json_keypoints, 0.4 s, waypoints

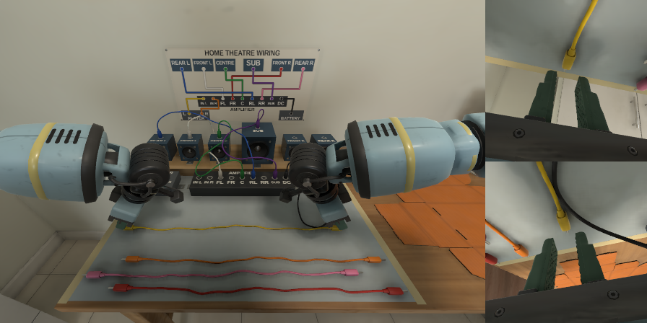R 499 -245 45, -1 -56 -83, 100 -1 0, 23. L 499 300 45, 0 57 -82, -100 0 0, 23. Base. Head 0 37. Camera 230 0 430, 80 0 -60, 0 -100 0
{"right": {"points": [499.6, -177.1, 143.8, 477.2, -244.4, 44.7, 520.0, -244.9, 44.6]}, "left": {"points": [499.7, 232.1, 143.6, 478.0, 300.1, 44.8, 520.8, 300.2, 44.7]}, "base": [0.0, 0.0, 0.000], "head": [0.001, 0.641]}

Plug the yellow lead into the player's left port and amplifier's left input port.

{"right": {"points": [499.9, -177.9, 116.0, 478.1, -245.3, 16.9, 520.9, -245.4, 16.8]}, "left": {"points": [500.6, 232.6, 116.4, 478.9, 300.5, 17.5, 521.6, 300.6, 17.4]}}
